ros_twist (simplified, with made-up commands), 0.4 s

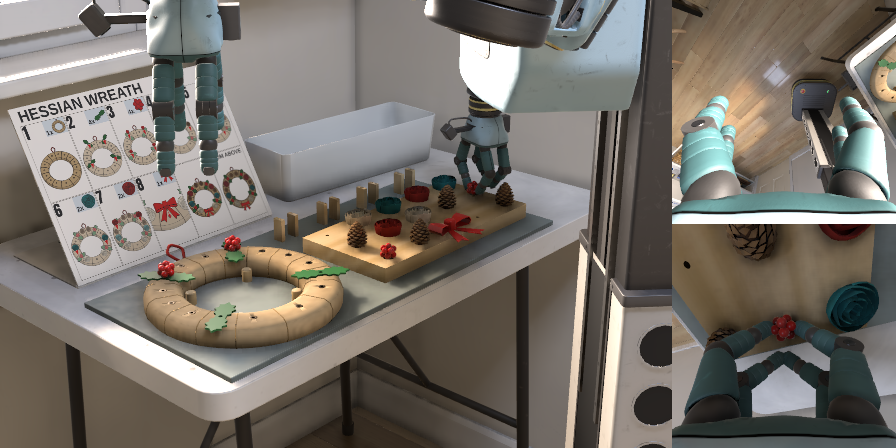R -13 -604 55, 0 0 -100, 46 -89 0, 18, tips 19 -17 129, 19 17 130, -19 4 126, -19 -5 126. L 427 306 443, 0 0 -100, 0 -100 0, 112, tips 19 66 131, 19 -66 131, -19 -66 131, -19 66 131. Base. Camera 341 1297 754, -4 -93 -37, -100 5 -1

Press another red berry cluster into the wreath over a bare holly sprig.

right_twist: {linear: {x: 0.029, y: 0.032, z: 0.124}, angular: {x: 0.00, y: 0.00, z: 0.00}}
right_gripper: {position: 0.003}
right_thumb: {thumb_x: 0.000, thumb_y: 0.000, thumb_z: 0.000}
right_index: {index_x: 0.000, index_y: -0.002, index_z: -0.003}
right_middle: {middle_x: 0.000, middle_y: 0.000, middle_z: 0.000}
right_ring: {ring_x: 0.000, ring_y: 0.000, ring_z: 0.000}
left_twist: {linear: {x: 0.000, y: 0.000, z: 0.000}, angular: {x: 0.00, y: 0.00, z: 0.00}}
left_gripper: {position: 0.112}
left_thumb: {thumb_x: 0.000, thumb_y: 0.000, thumb_z: 0.000}
left_index: {index_x: 0.000, index_y: 0.000, index_z: 0.000}
left_middle: {middle_x: 0.000, middle_y: 0.000, middle_z: 0.000}
left_ring: {ring_x: 0.000, ring_y: 0.000, ring_z: 0.000}
cmd_vel: {linear: {x: 0.000, y: 0.000}, angular: {z: 0.000}}
